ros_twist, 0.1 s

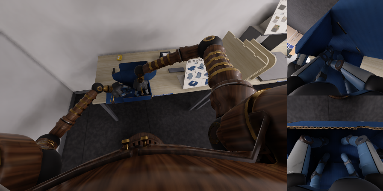R 588 -55 21, 1 0 -100, 71 71 1, 62, tips 0 -40 179, 39 -1 179, 0 42 179, -40 0 179. L 600 58 47, 22 -73 -65, -5 65 -76, 0, tips 0 -27 161, 19 -5 187, -1 -37 191, -27 -4 188. Base. Camera 99 -8 811, 49 -7 -87, -15 -99 0

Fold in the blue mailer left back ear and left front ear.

right_twist: {linear: {x: 0.000, y: 0.000, z: 0.000}, angular: {x: 0.00, y: 0.00, z: 0.00}}
right_gripper: {position: 0.065}
right_thumb: {thumb_x: 0.000, thumb_y: 0.000, thumb_z: 0.000}
right_index: {index_x: 0.000, index_y: 0.000, index_z: 0.000}
right_middle: {middle_x: 0.001, middle_y: -0.013, middle_z: 0.003}
right_ring: {ring_x: 0.000, ring_y: 0.000, ring_z: 0.000}
left_twist: {linear: {x: 0.019, y: -0.052, z: -0.001}, angular: {x: -0.05, y: -0.02, z: 0.13}}
left_gripper: {position: 0.000}
left_thumb: {thumb_x: 0.000, thumb_y: 0.000, thumb_z: 0.000}
left_index: {index_x: 0.010, index_y: -0.008, index_z: -0.003}
left_middle: {middle_x: 0.000, middle_y: 0.000, middle_z: 0.000}
left_ring: {ring_x: 0.000, ring_y: 0.000, ring_z: 0.000}
cmd_vel: {linear: {x: 0.000, y: 0.000}, angular: {z: 0.00}}
